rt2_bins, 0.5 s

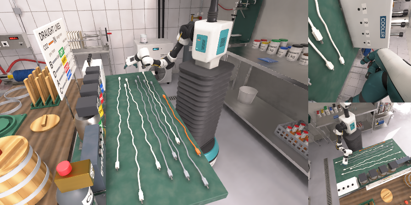R 364 -492 940, -28 -63 -72, 92 -40 0, 62, tips 15 -6 124, 15 98 125, 6 44 75, -10 41 66, -21 39 60. Base. Camera 996 664 1444, -51 -66 -56, -79 61 -1

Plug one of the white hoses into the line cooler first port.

0 179 153 98 128 128 126 178 128 143 128 128 112 128 128 128 128 128 128 128 128 128 128 128 128 128
